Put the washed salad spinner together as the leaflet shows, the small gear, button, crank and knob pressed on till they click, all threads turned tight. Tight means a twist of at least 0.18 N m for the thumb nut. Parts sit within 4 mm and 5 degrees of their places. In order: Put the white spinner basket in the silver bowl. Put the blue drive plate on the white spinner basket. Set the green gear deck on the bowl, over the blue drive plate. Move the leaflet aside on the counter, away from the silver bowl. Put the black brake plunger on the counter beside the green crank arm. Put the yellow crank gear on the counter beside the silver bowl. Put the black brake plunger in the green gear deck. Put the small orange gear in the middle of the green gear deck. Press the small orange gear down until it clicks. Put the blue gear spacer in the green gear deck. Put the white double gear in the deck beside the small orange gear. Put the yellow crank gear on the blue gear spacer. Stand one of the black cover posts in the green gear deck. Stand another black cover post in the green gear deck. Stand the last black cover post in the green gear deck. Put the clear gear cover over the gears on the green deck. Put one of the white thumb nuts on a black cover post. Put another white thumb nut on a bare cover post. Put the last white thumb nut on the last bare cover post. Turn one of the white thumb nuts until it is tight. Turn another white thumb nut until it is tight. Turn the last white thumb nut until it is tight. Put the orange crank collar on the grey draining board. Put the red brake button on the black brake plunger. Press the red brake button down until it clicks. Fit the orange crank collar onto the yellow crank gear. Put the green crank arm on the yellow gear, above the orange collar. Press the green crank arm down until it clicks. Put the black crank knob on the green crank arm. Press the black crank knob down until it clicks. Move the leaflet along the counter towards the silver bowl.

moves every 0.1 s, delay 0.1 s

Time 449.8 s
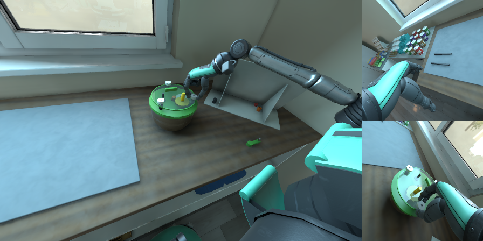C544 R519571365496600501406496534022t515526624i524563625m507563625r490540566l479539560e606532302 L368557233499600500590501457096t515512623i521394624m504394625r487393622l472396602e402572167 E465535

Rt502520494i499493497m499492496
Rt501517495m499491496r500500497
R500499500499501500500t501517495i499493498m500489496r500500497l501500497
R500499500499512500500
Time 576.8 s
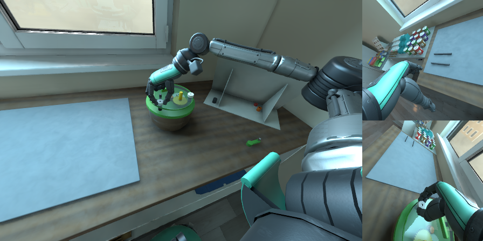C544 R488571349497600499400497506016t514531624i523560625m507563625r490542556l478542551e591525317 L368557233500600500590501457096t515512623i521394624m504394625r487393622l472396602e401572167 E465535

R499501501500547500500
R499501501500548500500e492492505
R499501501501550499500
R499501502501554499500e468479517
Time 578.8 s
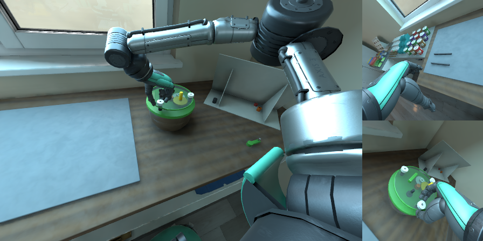C544 R487571351502600504576496565031t514524624i523569625m507570625r490541560l478540554e550506326 L368557233500600500590501457096t515512623i521394624m504394625r487393622l472396602e402572166 E465535

R501498499500450500500i501500501r500500504
R501500498500445501500e554509491
R500500498500443501500r500500501
R501500498500443501500e557522484
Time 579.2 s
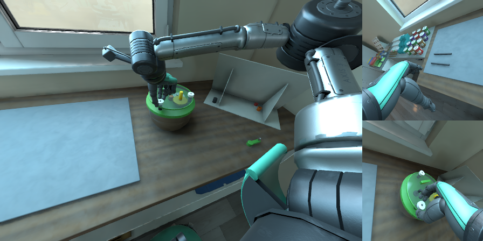C544 R487570350500600503520497598031t514524624i524570626m507570626r490540565l479539559e567507324 L368556233500600500590501457096t515512623i521394624m504394625r487393622l472396602e402571166 E465535

R501500498500443501500
R501500499500445501500
R501500500500448501500
R501500500499451501500
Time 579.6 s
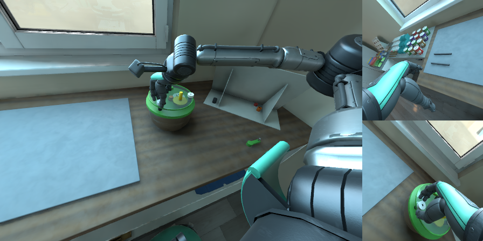C544 R487571349498600502443497582031t514524624i524569626m507570626r490540566l479540559e587517317 L368557233499600500590501457096t515512623i521394624m504394625r487393622l472396602e402572166 E465535

R501499501499453501500
R501499501499454501500
R501499501499454501500e492507508
R501500501499452501500e483509513 Le499501501
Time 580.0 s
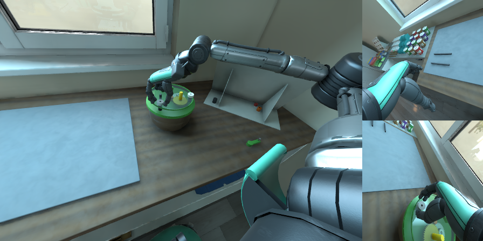C544 R487571349497600500404498528031t514524624i524569626m507570626r490540566l479540559e592522315 L368557233499600500590501457096t515512623i521394624m504394625r487393622l472396602e402572166 E465535

R501500501499449501500
R501498501499446501500
R501499500498444500500t501504501i500494500m500495500
R500499500498443500500t501504501i500493500m500494500
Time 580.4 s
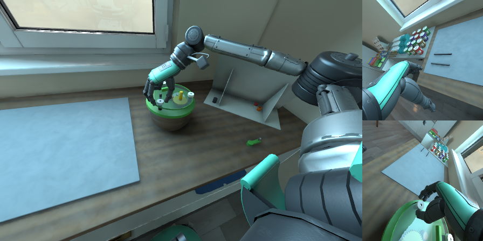C544 R488570350498600499409497458031t514524624i524569626m507570626r490540566l479540559e582524321 L368556233499600500590501457096t515512623i521394624m504394625r487393622l472396602e401571166 E465535

R499500500499445500500t500505500i500493500e446499518
R499501500499451499500t500506500i500495500m500494500
R499500500499463499500t500505499i499497499m499498499
R500501500499480499500t501512497i499493498m499496498r500500498l500500499
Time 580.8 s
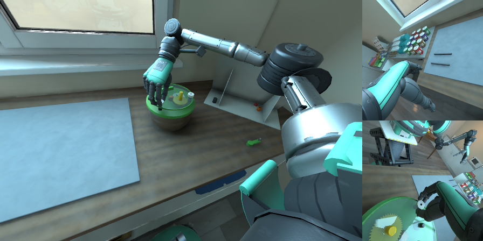C544 R488571350499600497463497407021t515528625i524563626m507564626r490540566l479540559e562524329 L368557233499600500590501457096t515512623i521394624m504394625r487393622l472396602e402572166 E465535

Rt501519494i498490496m499494496r500500497l500500497
R501500499500499499500t501520493i498489496m500492497
Rt501520493i498488496m500491497r500500497
Rr500500497l501501498
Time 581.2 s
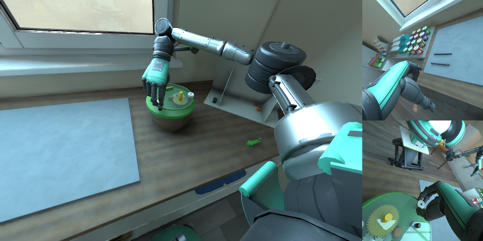C544 R488571350500600496480496402017t515530624i524562625m506562624r490540563l479540557e557524330 L368557233499600500590501457096t515512623i521394624m504394625r487393622l472396602e402572166 E465535

Rl501501498
R500500500500511500500r500500497l501501498e510497498
R500500500500527500500l500500498
R500500499500542500500r500501497l500500498
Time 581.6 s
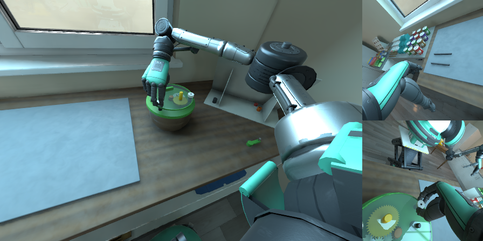C544 R488571350500600496475496403016t515530624i525561625m506562625r490540560l479541555e558524329 L368557233500600500590501457096t515512623i521394624m504394625r487393622l472396602e402572166 E465535

R500500499500552500500e549501487
R499500499500556500500r500501498l500501498
R499500499500557500500
R498500499501556501500
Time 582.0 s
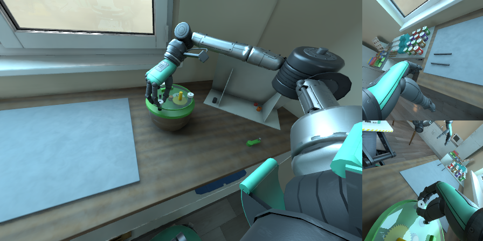C544 R488571350499600497420497440016t515530624i525561625m506562625r490541558l479541552e576524325 L368557233500600500590501457096t515512623i521394624m504394625r487393622l472396602e401572166 E465535

R498501499501553501500r499501499e535500480
R498501499500550501500
R498501500500547501500
R498501500500546500500r500502499
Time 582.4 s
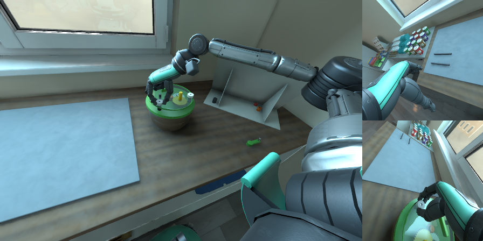C544 R487571350497600499401497512017t514530624i524560625m506562625r490542557l478541551e590525317 L368557233499600500590501457096t515512623i521394624m504394625r487393622l472396602e401572167 E465535

R498500500501546500500
R498500501501547499500e488490506
R498500501501550499500t504521494
R498500502500554499500
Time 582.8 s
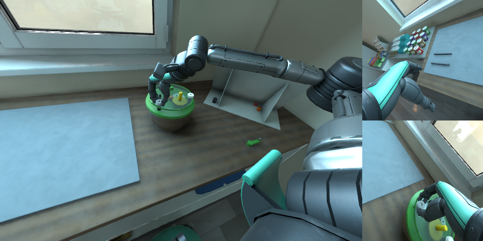C544 R487571350496600501429497570016t513530624i524560625m506562625r490543556l478542551e591523316 L368557233499600500590501457096t515512623i521394624m504394625r487393622l472396602e401572166 E465535

R498500502501557499500e453477521
R498500502501558499500
R498500502501558498500t505521493
R499500502500558498500e439487513
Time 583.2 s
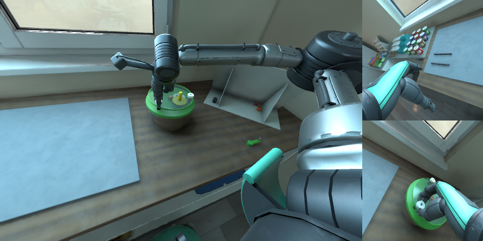C544 R486571350497600503499497600016t513530624i524560625m506562625r490543556l478542551e574515324 L368556233499600500590501457096t515512623i521394624m504394625r487393622l472396602e401572167 E465535

R499500501500554498500t503511497i499495498m500496498e445480505
R500500501500547498500t499500500i500499500m500499500e451473497
R500499501500534499500t499499500i500501500m500501500
R500499500500517499500t500498500i500501500m500501500
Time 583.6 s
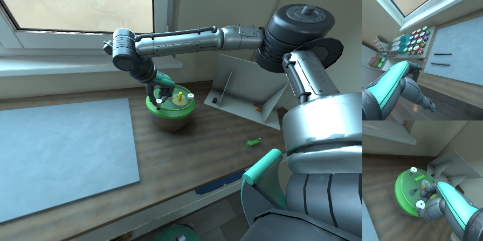C544 R486571351500600503568497574018t514529624i525561625m506563625r490543556l478542551e552508326 L368557233499600500590501457096t515512623i521394624m504394625r487393622l472396602e402572167 E465535

R500500500500505499500t501498500i500502500m500502500
Rt501497500i500503500m500502500
Rt501494500i499508500m500507500r500498503l500499502
Rt501497500i499506500m500505500r500499503l500498505
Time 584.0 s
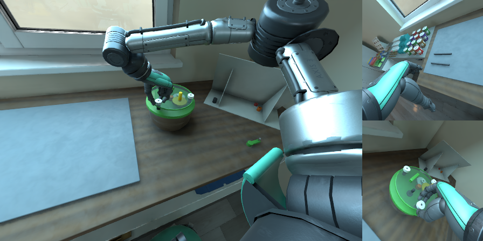C544 R486571351502600504578496562023t513526625i525563626m506565625r490543556l478542551e548507326 L368557233499600500590501457096t515512623i521394624m504394625r487393622l472396602e402572166 E465535

Rr500498507l500499504
R501499500500496500500t501501500r500499504
R501499500500481500500l500500502e514496498
R500499499500465500500r500500502
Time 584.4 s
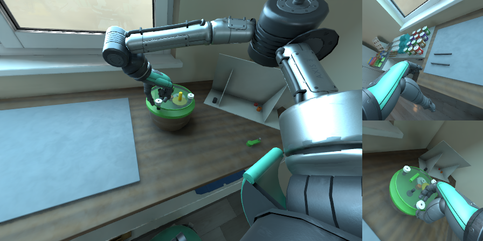C544 R486571351502600504577496564032t514523625i524569626m506570625r490541562l478540556e549507326 L368557233499600500590501457096t515512623i521394624m504394625r487393622l472396602e402572166 E465535

R500499499499453500500e541499495
R500499498499447501500r500500502l501500502
R500499498500444501500r500500502
R501500498500443501500e559521486
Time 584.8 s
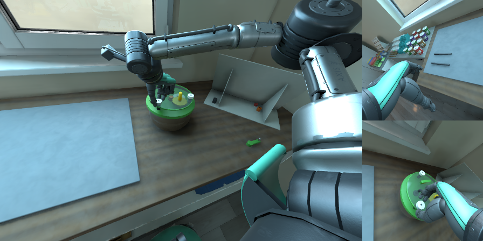C544 R486571351500600503526497596031t514524625i524569626m506570625r490541564l478540557e564507324 L368557233500600500590501457096t515512623i521394624m504394625r487393622l472396602e402572167 E465535

R501500499500442501500l500500501
R501500499500443501500r500499501
R501499499500447501500l500499501e535522484
R501499500500451501500
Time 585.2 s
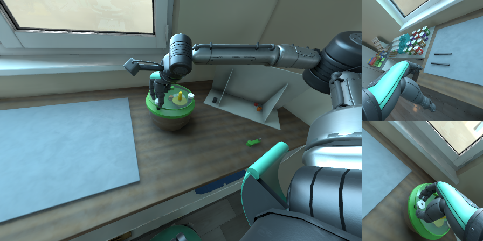C544 R486571350498600502448497585031t514524625i524569626m506570625r490541565l478540559e586516318 L368557233500600500590501457096t515512623i521394624m504394625r487393622l472396602e401572167 E465535

R500499501499453502500
R501500501499455501500
R501499501499455501500
R501499501499453501500e486512511 Le500500499
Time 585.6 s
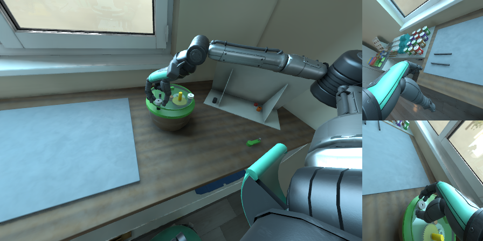C544 R486571350497600500406497534031t514524625i524569626m506570625r490540566l478539560e591521316 L368557233499600500590501457096t515512623i521394624m504394625r487393622l472396602e402572167 E465535

R501499501499451501500
R501501501499448501500
R500499501499445501500t500503500i500497500m500498500
R500499500499443500500t500506500i500494500m500495500
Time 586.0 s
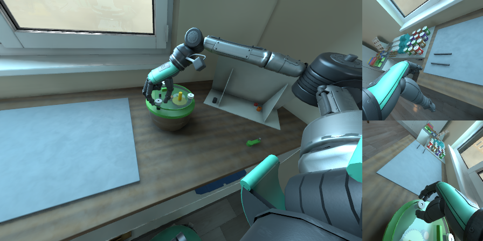C544 R487571350497600499406497466031t515524625i524569626m506570625r490540566l478539560e583524321 L368557233499600500590501457096t515512623i521394624m504394625r487393622l472396602e401572166 E465535

R500499500499443499500
R499500500499449499500t500505500i500494500m500495500e447498514
R499500500499457499500t500505500i500496500m501500500
R500499500499473499500t501507498i499497499m500497499r500500499l501500499
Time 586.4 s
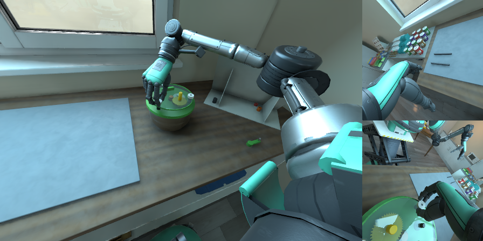C544 R487571350499600497457497410021t515529625i524563626m506565625r490540566l478539560e563525329 L368557233499600500590501457096t515512623i521394624m504394625r487393622l472396602e402572166 E465535

Rt501514495i499494497m500494497r500500497l501500497
Rt501519493i498491497m499491496
Rr500500497
R500499499500501500500t500518494m500491497r500500497l501501497
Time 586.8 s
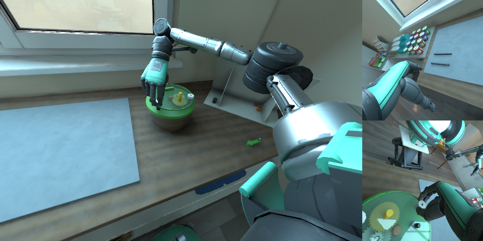C544 R487571351501600496480496402016t516532624i524561625m506564625r490540563l479539557e555525330 L368557233499600500590501457096t515512623i521394624m504394625r487393622l472396602e402572166 E465535

R499499499500514500500i499491497
R499500499500530500500m500491497r500500497e528499496
R500500499500544500500t500518494r500500497l500500498
R500500498500552500500
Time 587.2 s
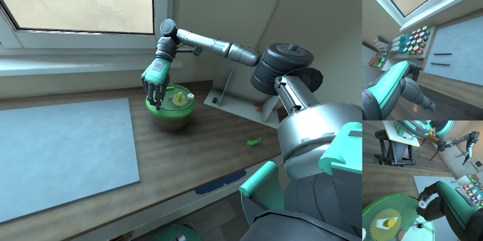C544 R487571350500600496454497411016t515532624i524560625m506564625r490540560l479540554e561524329 L368557233500600500590501457096t515512623i521394624m504394625r487393622l472396602e402571166 E465535

R499500499500556500500i498493498r500501497l500500498e553500481
R499500499501557500500
R499500500501555501500
R499501500500552501500m500490496r499501499l500501499
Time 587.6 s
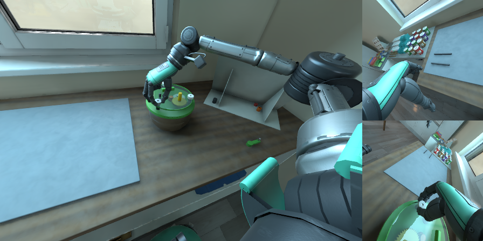C544 R486571350498600498404498471016t514532624i523560625m506564625r490541557l479540552e581525323 L368557233499600500590501457096t515512623i521394624m504394625r487393622l472396602e402572166 E465535

R499501500500549501500
R499500500501547500500e515497491
R500500500501547500500r500502499l500501499
R500500501500547500500
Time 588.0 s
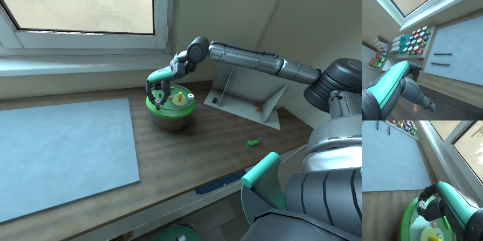C544 R486571350496600500408496538016t514532624i523560625m506565625r490541557l478541551e591525316 L368557233500600500590501457096t515512623i521394624m504394625r487393622l472396602e402572166 E465535

R499500501500548500500
R499500502500551499500e475483513
R499500502500555499500
R500500502501557499500
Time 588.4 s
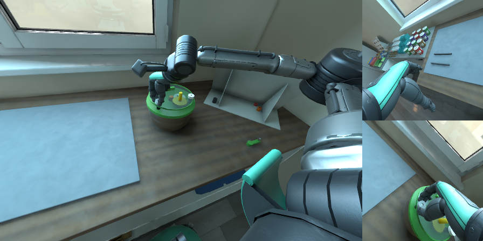C544 R485571351496600502454497589016t514532624i523560625m506565625r490543556l478542551e587521319 L368557233499600500590501457096t515512623i521394624m504394625r487393622l472396602e401572166 E465535

R500500502501558499500e445481519
R500500502500558499500
R500500501500558498500t503516495m499491497e439486511
R500500501499553498500t501507498i500497499m500496499e447482504
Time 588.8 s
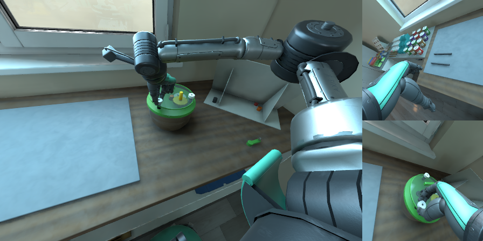C544 R485571351498600504533497594016t514532624i523560625m506565625r490543556l478542551e567514326 L368556233499600500590501457096t515512623i521394624m504394625r487393622l472396602e402571166 E465535

R501499500499546498500t500499500i500501500m501500500e454477497
R501499499500530499500m500501500
R500499499500513499500t500499500i500502500m500502500
R500499500t500498500i500502500m499502500
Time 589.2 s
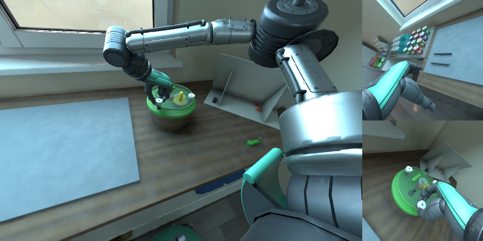C544 R486571351502600504577496563019t513530624i524561625m507567626r490543556l478542551e549507326 L368557233500600500590501457096t515512623i521394624m504394625r487393622l472396602e402571166 E465535

Rt500496500i500504500m500503500
R500500500500500500500t501495500i500507500m500504499r500498504l500499504
Rm500502499r500499504l500499503
R500500500r500498507l501498506
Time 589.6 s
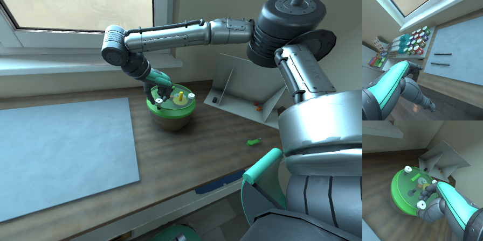C544 R486571351502600503578496562028t514526624i524567625m506570625r490542558l478541552e548507326 L368556233499600500590501457096t515512623i521394624m504394625r487393622l472396602e401571166 E465535

R500499500500494500500t501499500i500502500m500499500l500499503e504497499
R500498499500480500500r500500504
R500498499500464501500r500500502l500500502e530494496
R501500498500452501500r500500502
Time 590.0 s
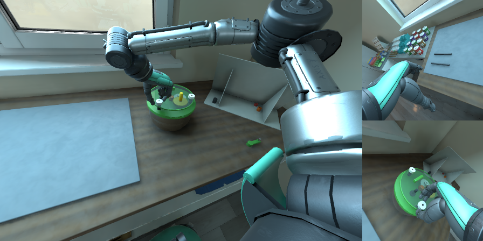C544 R485571351502600504565496576030t515525624i524570625m506570625r490541564l478540556e550507326 L368557233500600500590501457096t515512623i521394624m504394625r487393622l472396602e402572166 E465535

R501500498500446500500
R501500499500443500500r500500502l501500502e557513489
R500500499499443500500
R500499498499443501500
